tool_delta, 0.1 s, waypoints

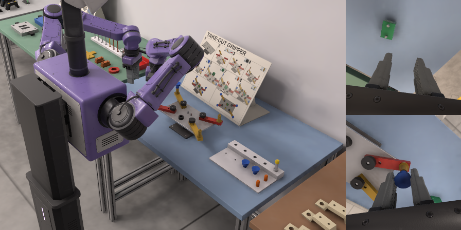R -52 952 1563, 0 100 -2, -100 0 8, 28. L -169 967 1727, 0 100 0, -41 0 -91, 40. Base. Camera 1938, 1 56 83, 100 -1 0

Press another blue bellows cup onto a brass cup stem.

R500500507500499500473 L500501499499501500500 B500500500
